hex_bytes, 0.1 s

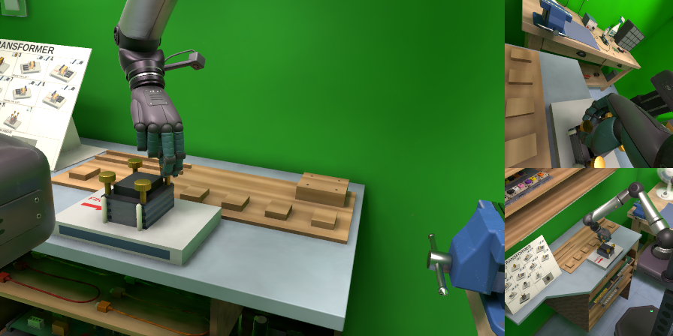R -132 254 671, 0 100 1, 47 1 -88, 17, tips 14 31 124, 23 63 125, 6 62 124, -10 43 56, -22 41 51. Base. Camera 361, 2 34 94, 100 -6 0

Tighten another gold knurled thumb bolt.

8008008007FC802AA1FA9800800800800800800800800800800800800800800800800800800
